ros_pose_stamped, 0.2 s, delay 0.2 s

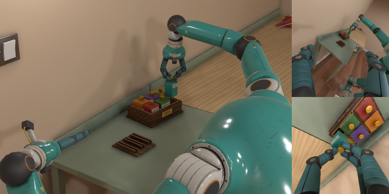R 589 -541 166, 13 -12 -98, 81 58 3, 7, tips 0 -14 145, 12 13 147, -12 7 146. L 431 283 300, 37 -89 -27, -81 -45 38, 126, tips 0 75 145, 12 -74 147, -12 -74 147. Base. Camera -337 1046 918, 50 -76 -42, -83 -56 1
right_pose: {position: {x: 0.5889, y: -0.5408, z: 0.1658}, orientation: {x: 0.456, y: 0.885, z: -0.025, w: 0.087}}
right_gripper: {position: 0.0067}
right_thumb: {thumb_x: 0.0000, thumb_y: -0.0139, thumb_z: 0.1451}
right_index: {index_x: 0.0115, index_y: 0.0127, index_z: 0.1466}
right_middle: {middle_x: -0.0115, middle_y: 0.0072, middle_z: 0.1463}
left_pose: {position: {x: 0.4310, y: 0.2827, z: 0.3004}, orientation: {x: 0.739, y: -0.300, z: 0.423, w: 0.430}}
left_gripper: {position: 0.1261}
left_thumb: {thumb_x: 0.0000, thumb_y: 0.0752, thumb_z: 0.1454}
left_index: {index_x: 0.0115, index_y: -0.0741, index_z: 0.1465}
left_middle: {middle_x: -0.0115, middle_y: -0.0741, middle_z: 0.1465}
base: {forward: 0.0000, left: 0.0000, turn_left: 0.000}

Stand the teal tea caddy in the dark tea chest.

right_pose: {position: {x: 0.5883, y: -0.5410, z: 0.1507}, orientation: {x: 0.465, y: 0.881, z: -0.022, w: 0.085}}
right_gripper: {position: 0.0000}
right_thumb: {thumb_x: 0.0000, thumb_y: -0.0064, thumb_z: 0.1421}
right_index: {index_x: 0.0115, index_y: 0.0044, index_z: 0.1435}
right_middle: {middle_x: -0.0115, middle_y: 0.0031, middle_z: 0.1448}
left_pose: {position: {x: 0.4309, y: 0.2827, z: 0.3005}, orientation: {x: 0.739, y: -0.300, z: 0.423, w: 0.430}}
base: {forward: 0.0000, left: -0.0001, turn_left: 0.000}
